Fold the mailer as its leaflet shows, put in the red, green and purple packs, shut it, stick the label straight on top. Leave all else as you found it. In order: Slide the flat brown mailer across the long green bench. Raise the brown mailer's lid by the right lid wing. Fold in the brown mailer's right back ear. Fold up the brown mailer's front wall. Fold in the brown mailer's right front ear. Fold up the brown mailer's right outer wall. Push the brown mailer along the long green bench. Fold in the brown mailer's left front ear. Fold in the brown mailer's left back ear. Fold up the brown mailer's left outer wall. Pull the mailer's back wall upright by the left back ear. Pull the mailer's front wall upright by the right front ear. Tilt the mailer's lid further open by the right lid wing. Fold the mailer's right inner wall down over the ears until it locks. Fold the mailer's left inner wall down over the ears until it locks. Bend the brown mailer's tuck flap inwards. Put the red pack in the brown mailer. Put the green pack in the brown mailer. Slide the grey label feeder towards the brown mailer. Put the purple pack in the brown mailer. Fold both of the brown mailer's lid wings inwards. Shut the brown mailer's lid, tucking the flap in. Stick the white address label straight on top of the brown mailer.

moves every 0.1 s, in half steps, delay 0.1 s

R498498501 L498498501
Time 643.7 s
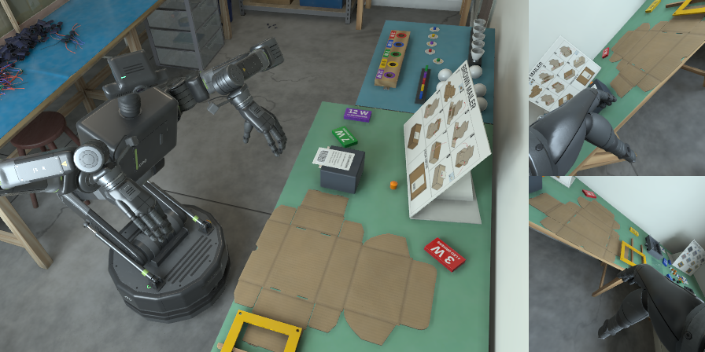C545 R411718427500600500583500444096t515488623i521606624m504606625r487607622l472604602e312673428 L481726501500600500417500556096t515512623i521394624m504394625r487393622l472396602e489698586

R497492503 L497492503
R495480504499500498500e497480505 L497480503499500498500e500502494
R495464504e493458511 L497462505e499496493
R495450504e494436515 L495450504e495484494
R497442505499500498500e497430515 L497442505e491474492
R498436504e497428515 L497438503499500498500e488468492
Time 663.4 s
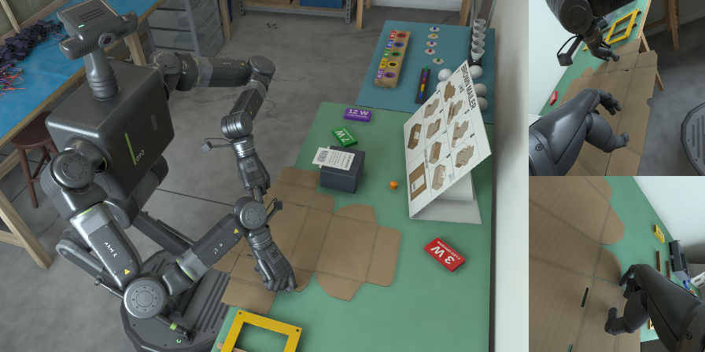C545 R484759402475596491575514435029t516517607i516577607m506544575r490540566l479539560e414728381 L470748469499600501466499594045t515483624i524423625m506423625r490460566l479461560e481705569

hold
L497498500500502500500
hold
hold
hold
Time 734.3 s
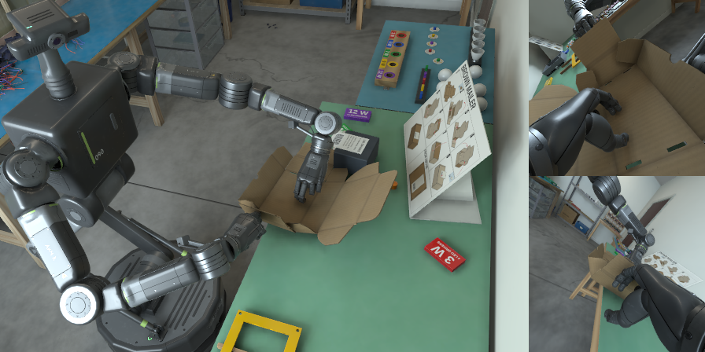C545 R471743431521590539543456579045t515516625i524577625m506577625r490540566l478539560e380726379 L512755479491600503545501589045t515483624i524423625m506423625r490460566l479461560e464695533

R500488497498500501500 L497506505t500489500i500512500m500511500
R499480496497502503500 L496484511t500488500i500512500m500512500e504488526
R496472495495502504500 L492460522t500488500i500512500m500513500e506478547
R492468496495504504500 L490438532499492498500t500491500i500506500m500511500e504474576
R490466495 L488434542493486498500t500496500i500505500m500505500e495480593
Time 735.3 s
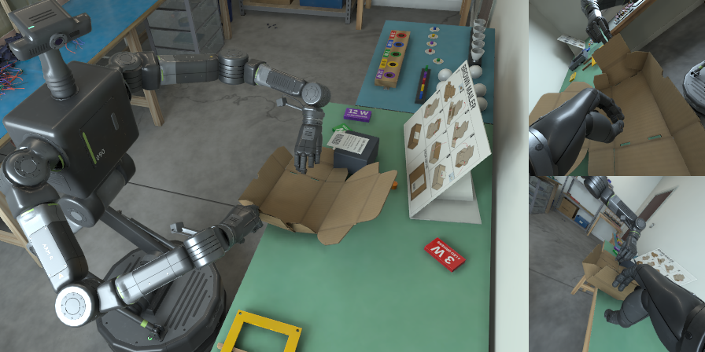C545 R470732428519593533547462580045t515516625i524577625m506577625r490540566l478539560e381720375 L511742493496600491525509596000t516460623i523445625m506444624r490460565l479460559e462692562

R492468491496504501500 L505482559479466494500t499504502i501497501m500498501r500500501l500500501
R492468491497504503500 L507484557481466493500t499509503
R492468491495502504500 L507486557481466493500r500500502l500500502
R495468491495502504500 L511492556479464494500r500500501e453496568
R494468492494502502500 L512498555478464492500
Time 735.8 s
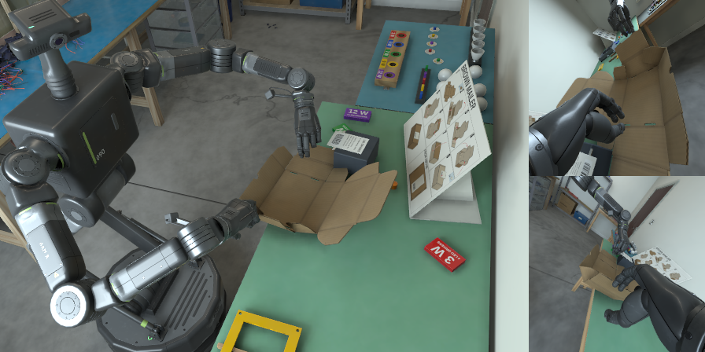C545 R468725426517594529550466580045t515516625i524577625m506577625r490540566l478539560e381716372 L514738506506597475498525597007t515464624i524442626m506442625r490460566l478461559e451693582

R495470491496502501500 L516506552478466492500
R495472488495502504500 L517512551481466493500
R498476486495500504500 L520514551481466493500
R501480483493498504500 L519514550481464493500
R506486482493494504500 L520514551479464491500
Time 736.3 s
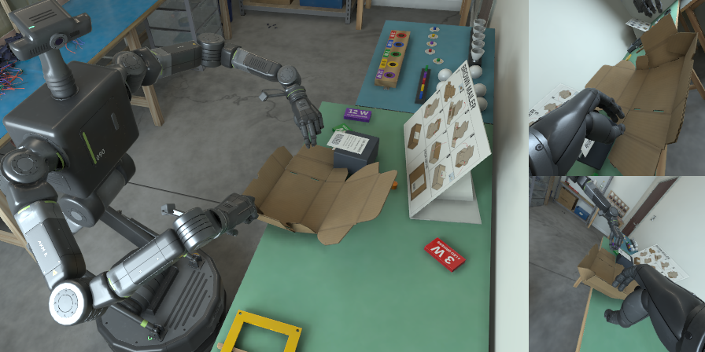C545 R468719423515596525552471580045t515516625i524577625m506577625r490540566l478539560e383711370 L519740518520591463473542587008t515465624i524442626m506442625r490460566l478461559e440694595

R509486479493494504500 L519514550479464491500
R509488479493494504500 L521516550481466493500
R508488478491494505500 L520516548481466493500e463534515
R508490478491494505500 L520516548481466493500e461546510
R508490478491494505500 L519516547481466493500e459556504
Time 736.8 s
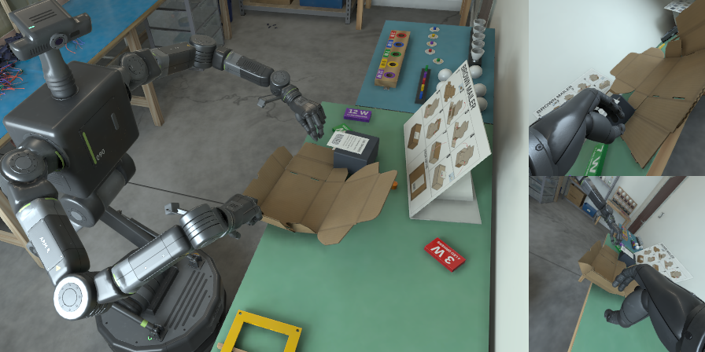C545 R470716419511598519549478585045t515516625i524577625m506577625r490540566l478539560e387707370 L525744530537582457454557568008t515465624i524442626m506442625r490460566l478461559e431698601

R509488479493494504500 L521520537484470493500e468560493
R508488478493494504500 L523526525488476495500e479564481
R508488478491494505500 L525532508492486496500e495560470
R508488478491494505500 L526532494e507552462
R507488481493496504500 L524528488e514540464
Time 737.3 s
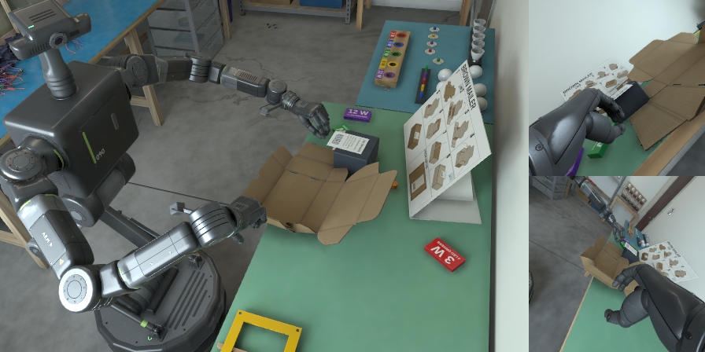C545 R472714413506599513545486588045t515516625i524577625m506577625r490540566l478539560e392701371 L531750536549576456445565551008t515465624i524442626m506442625r490460566l478461559e425712599

R506490485494496502500 L520520486e514530470
R501494489 L511510491e509518482
Le504508492
hold
hold
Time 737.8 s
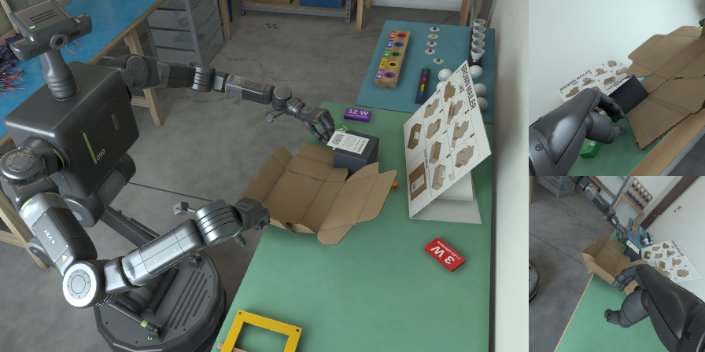C545 R474713411504599510543489590045t515516625i524577625m506577625r490540566l478539560e395698372 L535754535549576456445566551008t515465624i524442626m506442625r490460566l478461559e427718593

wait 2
R499498498
R496498498 L497496497
R495496497
hold
R495498497
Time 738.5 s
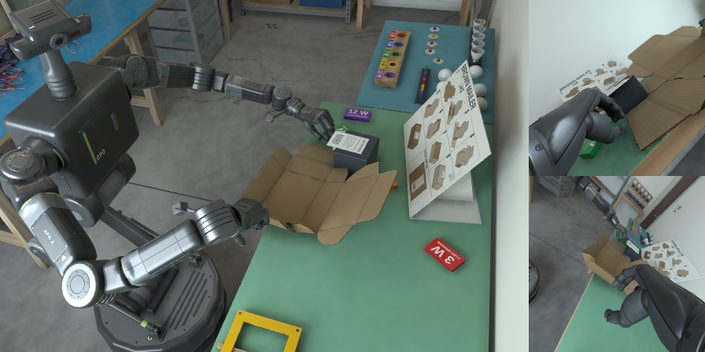C545 R473713411504599510543489590045t515516625i524577625m506577625r490540566l478539560e395698372 L535754534549576456445565551008t515465624i524442626m506442625r490460566l478461559e427718593

hold
hold
L496498495
L492500491
L489500483e493510495
L486500478e493512495
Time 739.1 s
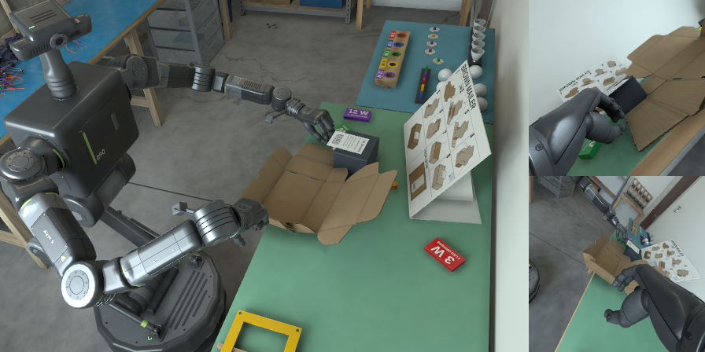C545 R473713410504599510543489590045t515516625i524577625m506577625r490540566l478539560e394698371 L534754533549576456445565552008t515465624i524442626m506442625r490460566l478461559e427718593

L483498470e493508498
L480498464
L475498455
L473498452
L471498451t502500501
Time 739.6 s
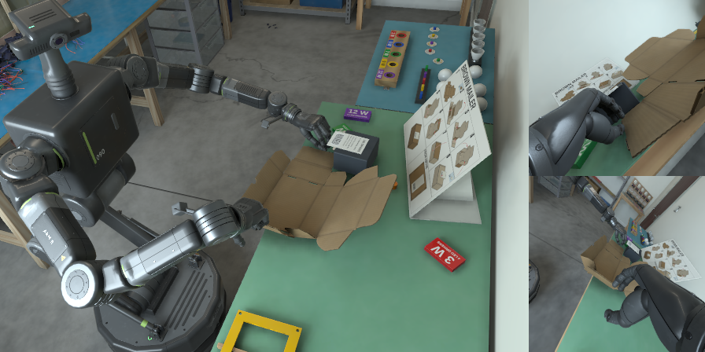C545 R473713410504599510543489590045t515516625i524577625m506577625r490540566l478539560e394698371 L530754526549576457445565551008t513464624i524442626m506442625r490460566l478461559e426719593

L473498452
L474498451t503501501
L474498451
L473498452t503502500
L473498452
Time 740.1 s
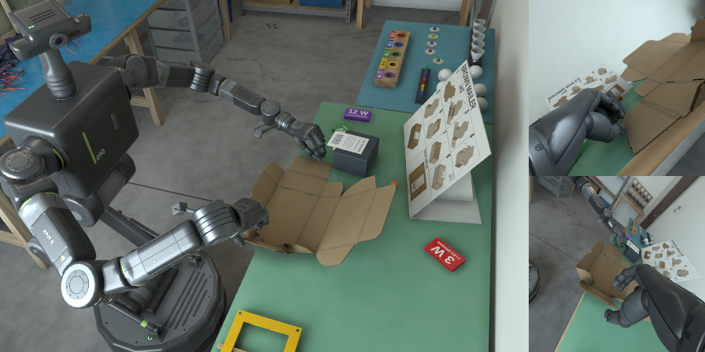C545 R473713410504599510543489590045t515516625i524577625m506577625r490540566l478539560e394698371 L524754515549576456445566551007t515464625i524442626m506442625r490460566l478461559e427718593

L471498456
L468498459t502502500
L467498467t502502500
L465498472t502502501
L468498477
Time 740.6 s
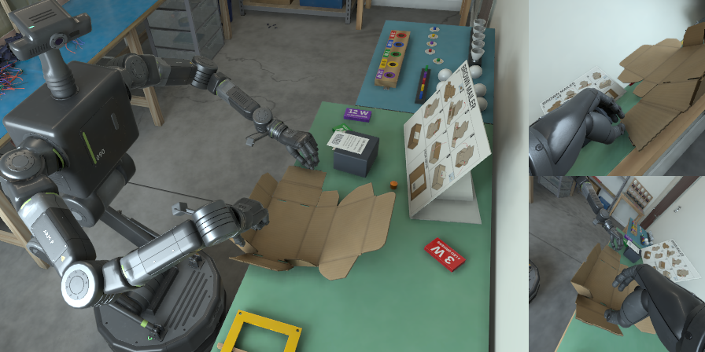C545 R473713410504599510543489590045t515516625i524577625m506577625r490540566l478539560e394698371 L517755506549576456445565551008t515464624i524442626m506442625r490460566l478461559e429714594

L472498482t502502501
L481498490
hold
Lt501503500
hold
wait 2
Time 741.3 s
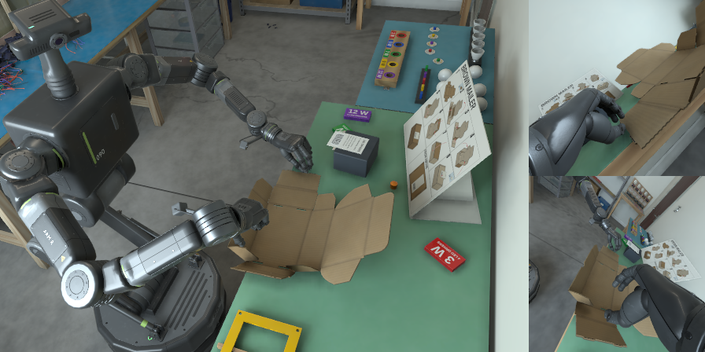C545 R473713410504599510543489590045t515516625i524577625m506577625r490540566l478539560e394698371 L513754503549576456445566551008t516465624i524442626m506442625r490460566l478461559e429713595

L499498498t500502501
Le511484501
Le518474503
Le520470502
Le520472502
Le518472500
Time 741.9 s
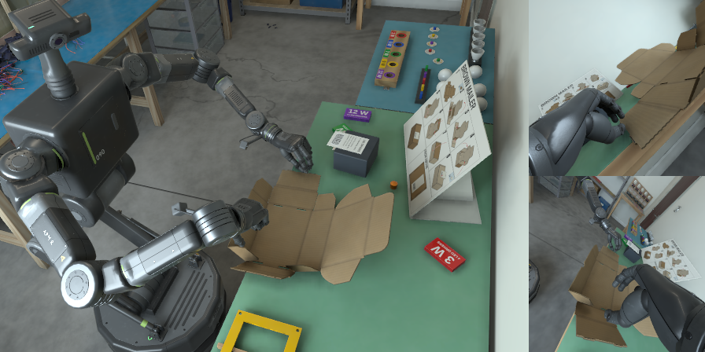C545 R473713410504599510543489590045t515516625i524577625m506577625r490540566l478539560e394698371 L513754503549576456445566551008t515465624i524442626m506442625r490460566l478461559e432709595

R500498503498502501500 L498498501t500506501i500496500m500497500e518472500
R502498512498510501500 L500494503t500513501i500491500m500491500
R504500523498520501500 L499486508t500521500i500486500m500486500
R506504535498528501500 L493474511501502502500t499526499i500485500m500485500
R509504542497534503500 L486464509501504502500t499525499
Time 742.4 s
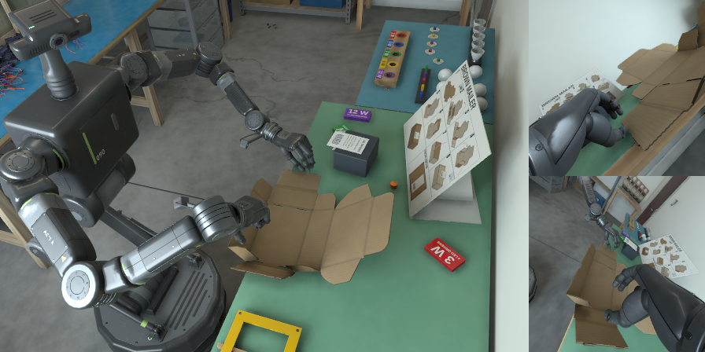C545 R474713413504600509551491586045t515516625i524577625m506577625r490540566l478539560e394698372 L513753503549575456445566551028t516474624i524431626m506431625r490460566l478461559e435703596

R513508544497538503500 L475462498501512504500t499519498
R515514540497540503500 L461468485500520506500t499504500
R517522535497540503500 L450484472499528508500t499492501
R517526533497540503500 L441498464501532510500t500489501
R517530530497540503500 L436502462503534513500
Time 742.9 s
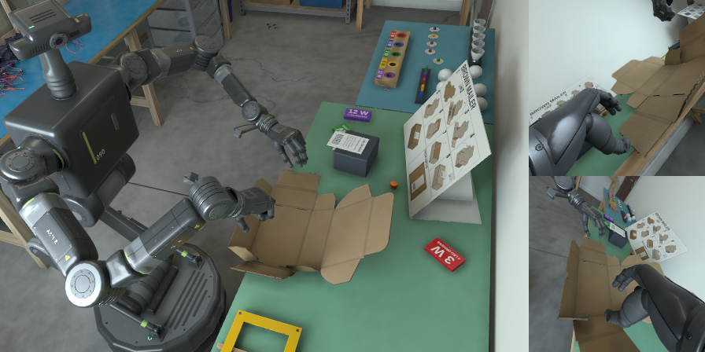C545 R478717422503600505575495566045t515516625i524577625m506577625r490540566l478539560e395701373 L505747501539578450450563559051t514490624i524423626m506423625r490460566l478461559e433699599

R519532529497540503500 L436498465505534512500
R519532529497540503500 L436490468505534512500t500498500
R517532530497540503500 L436482471506534513500
R518532527497540503500 L436470471506534513500
R516536528497538503500e519510526 L437462472509530511500
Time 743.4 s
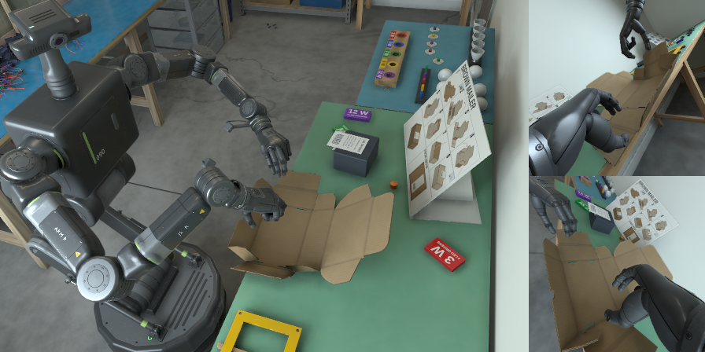C545 R483725429501600501592498539045t515516625i524577625m506577625r490540566l478539560e398704377 L490746493516583446462555574045t515484624i524423626m506423625r490460566l478461559e429707599

R515548524498532501500 L443462473511520507500
R510562521498524501500 L452468475513508502500
R506572516498514501500 L463480479513496497500
R503574510 L473488484514490491500e505486503
R501576507500502500500 L474492485512484487500e494510500
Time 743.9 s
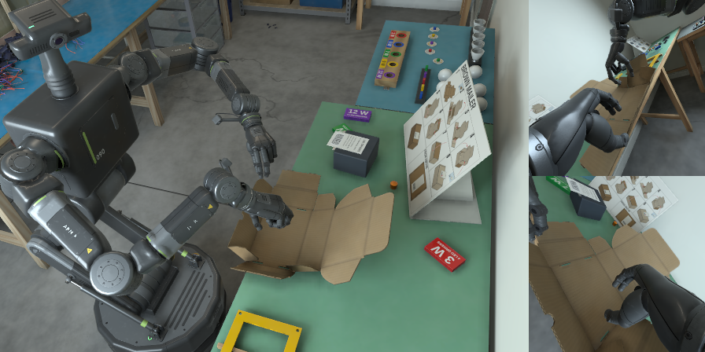C545 R486739434499600499598501519045t515516625i524577625m506577625r490540566l478539560e401709383 L478740488509588453468547582045t515483624i524423626m506423625r490460566l478461559e433700599

R501576507 L476494487513480484500e486536493
R500570506 L477492485514476483500e487550488
R498558504 L480494486516474481500
R497544500 L481492484516474481500
R497528500 L484492487514476483500
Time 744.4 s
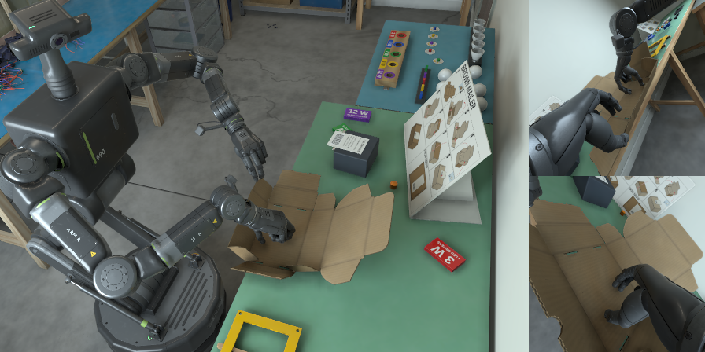C545 R486755436499600500598501518045t515516625i524577625m506577625r490540566l478539560e399716386 L474739485527590467459542581045t515483624i524423626m506423625r490460566l478461559e431707597

R496526498 L487494490511482485500
Rt500502500 L494498492506490492500
hold
hold
Rt501503500m501501500 L502500499
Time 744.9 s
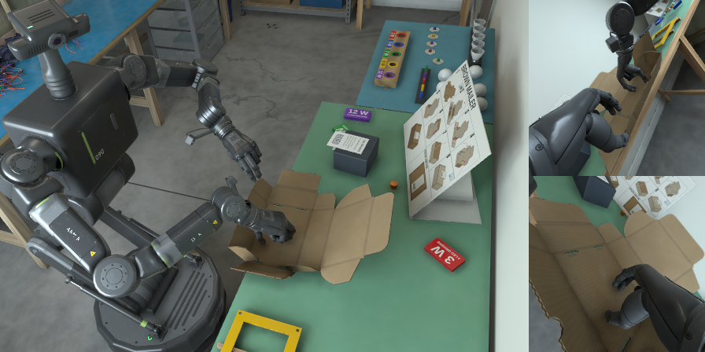C545 R487755436500600500598500519046t515515624i524576625m506576625r490540566l478539560e399717387 L472738484537589475454541579045t515483624i524423626m506423625r490460566l478461559e430716592

L502500499
Rt501504500 L509514495
Ri500501501m500501501 L519534489
Rt501504500 L530548483503504500500
Rm500501501 L535546483505508503500
Rt501505500 L541524484510516505500
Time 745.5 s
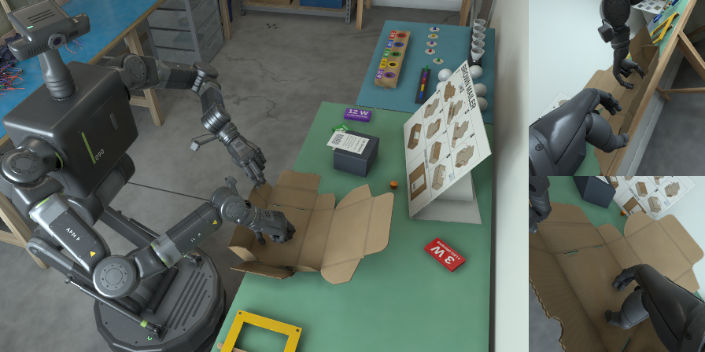C545 R487755436500600500598500519046t514515624i524576626m506577625r490540566l478539560e399717387 L475745482537590476455540580045t515483624i524423626m506423625r490460566l478461559e430719590

L544502484515522508500
Rt502505500 L544480478516528510500
Rt502506500 L541470471519532513500
L533470462519534516500
L525472452520536520500
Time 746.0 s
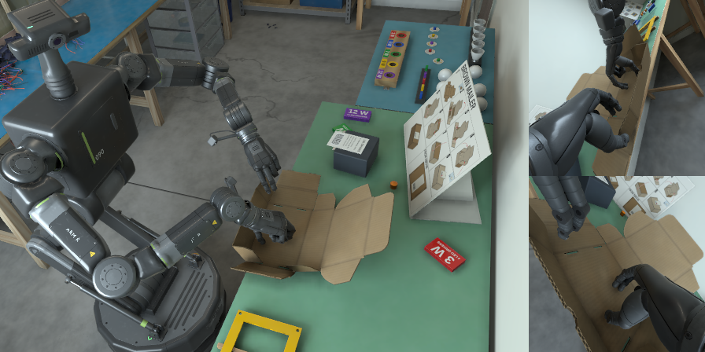C545 R487755436501600500598499519046t514515624i524576626m506577625r490540566l478539560e398717387 L484744478525595481470526592047t515485624i524423626m506423625r490460566l478461559e441711585

Ri500502500m500502500 L513478447518534521500
Rt502507500 L503482442517534523500t501496500
L492490441517534520500
Rt502507500 L482498439516534518500t501495500
Rt503508500 L473504444513532512500
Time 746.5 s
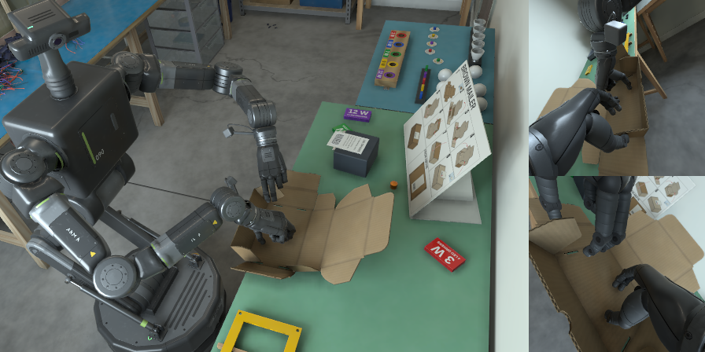C545 R486755436500600500598500519046t514516624i524577625m506577625r490540566l478539560e399717387 L485740466505599491495509599047t515485624i524423626m506423625r490460566l478461559e455706567

Rm500501501 L473508452509530508500t501496500
L480506470505520503500
L490502485503510500500t501496500
L504498505499496498500
L517492520496486498500
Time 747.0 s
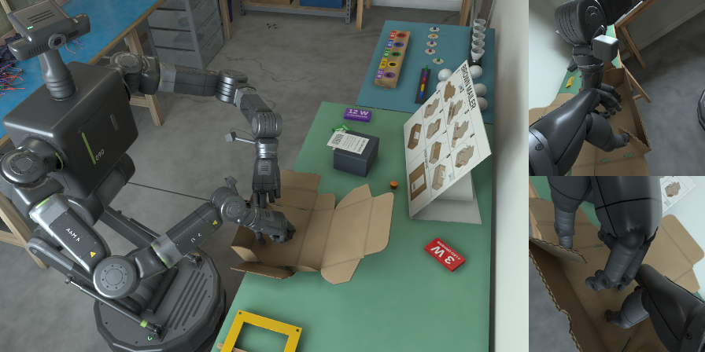C545 R486755436500600500598500519046t515516625i524577625m506577625r490540566l478539560e399717387 L480742458500600497512503599045t515484625i524423626m506423625r490460566l478461559e459706555

Rt503508500 L527492535493476498500
L529492544490470495500
Rt503509499 L523496546489470491500
Ri501501500 L516496547488472486500e473494567
L508486538491478486500t500502500
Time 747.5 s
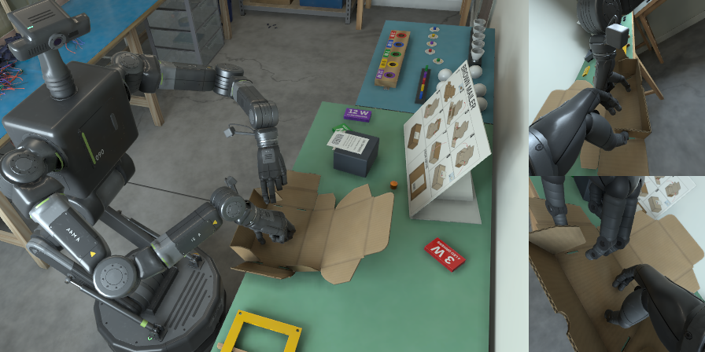C545 R486755436500600500598500519046t515516625i524577625m507577625r490540566l478539560e399717387 L485740466504599491494509599042t515481625i524423626m506423625r490460566l478461559e456706565

Rm499500501 L503470529492484488500
Ri500501500 L513458518492492491500
L526458512492502491500t500502500
Rt503510499 L553474510490512488500
L577500511486520483500
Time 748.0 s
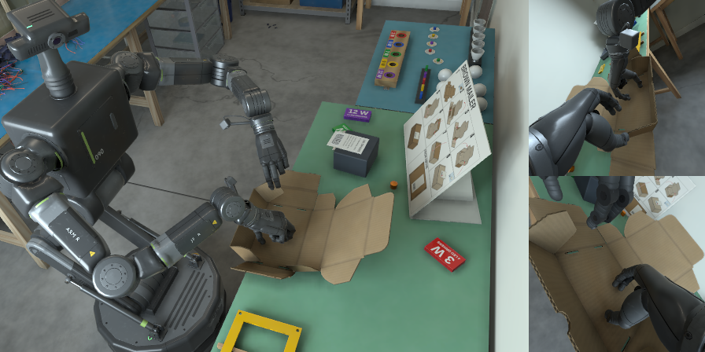C545 R486755436500600500598500519046t514516624i524577625m506577625r490540566l478539560e398717387 L489732473516597484486519597045t515483625i524423626m506423625r490460566l478461559e452703575

L601522514482526481500
L609534515479528478500
Rt504510499 L614538517478530477500
Rm500499500 L614540517479530476500
Ri499500500 L604534514482526479500
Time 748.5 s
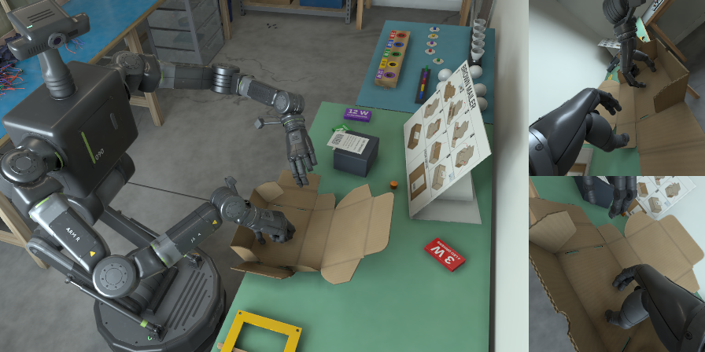C545 R486755436500600500598500519047t514516624i524577625m506577625r490540566l478539560e398717387 L513738476525590464511534593045t515483625i524423626m506423625r490460566l478461559e452708570

Rt504511499 L588530512483522480500
L556520507490514485500
L527512504496508493500
Rm500499501 L508502501500502497500
hold
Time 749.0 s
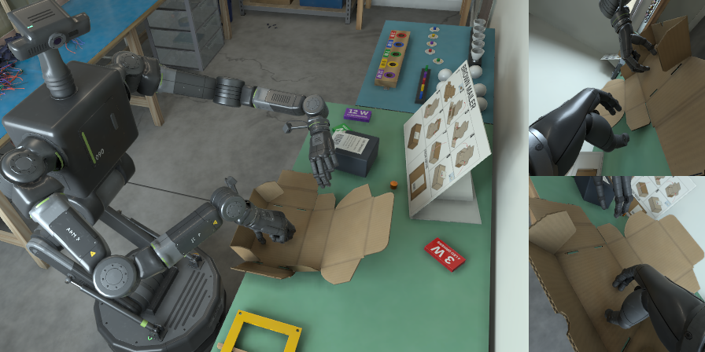C545 R487755436500600500598500519044t515518624i523577625m506577625r490540566l478539560e399717387 L528743477529583452527541587045t515483625i524423626m506423625r490460566l478461559e456712556

hold
Ri500500501
Rt502505500
Rt501503501m500501501 L502502499
Rt501501500i501501500
Rt500500501
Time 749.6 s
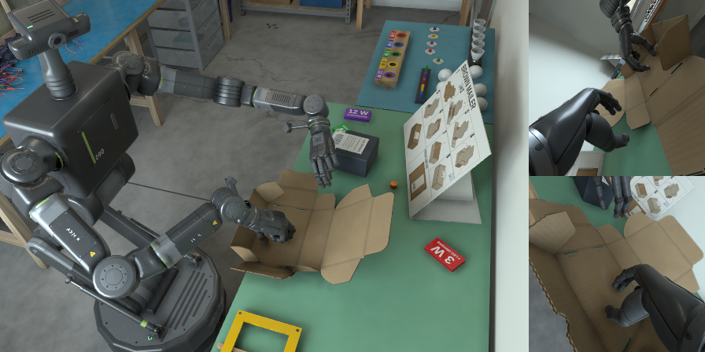C545 R487755436501600500598499519038t517523624i523576626m506576625r490540566l478539560e398717387 L528743477529583452527541587045t515483625i524423626m506423625r490460566l478461559e456711555

Rt500498501i501501500
Rt499497501i501502500m500502501
Rt499496501
Rt498494501 L503506495
Rt498493501i500501500 L509524482
Rt498492501m501503501 L514542470
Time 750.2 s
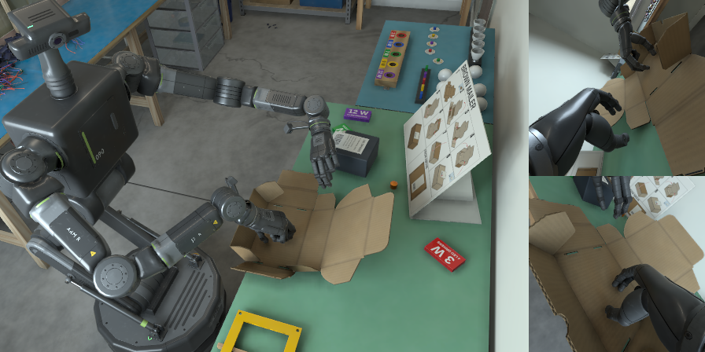C545 R487755436500600500598500519039t517523624i524577625m506575625r490540566l478539560e399717387 L529744477529583452527541587045t515483625i524423626m506423625r490460566l478461559e456711555

Rt498491501i499500500 L511548457
Rt497490500m501504500 L505540454
Rt497489500 L492516454504498499500
Rt496488501m500505501 L484492459509496498500
L473466465516494497500e502490530
